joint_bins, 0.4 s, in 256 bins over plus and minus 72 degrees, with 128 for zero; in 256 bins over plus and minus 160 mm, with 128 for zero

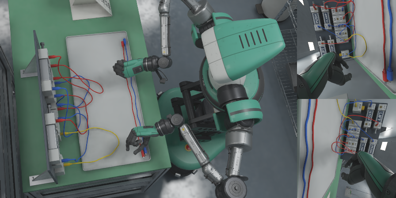R joints 147 33 -122 133 49 -85 51, 514 -130 106, 50 -68 -54, 83 56 6, 9, tips 15 30 124, 15 64 125, 6 44 74, -10 40 66, -22 40 59. L joints 117 71 -97 141 29 -82 23, 522 250 107, 52 66 -55, -82 56 -10, 8, tips 15 -31 124, 16 -63 126, 6 -43 74, -10 -41 66, -21 -39 59. Torso joints 158. Base. Camera 720 570 1592, -19 -33 -93, -97 20 13

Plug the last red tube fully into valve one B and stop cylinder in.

130 144 117 137 128 110 136 23 128 128 128 128 128 128 128 128 128 128 128 128 128 128 128 130 107 122 126 133 90 151 22 128 128 128 128 128 128 128 128 128 128 128 128 128 128 128 128 128 128 128
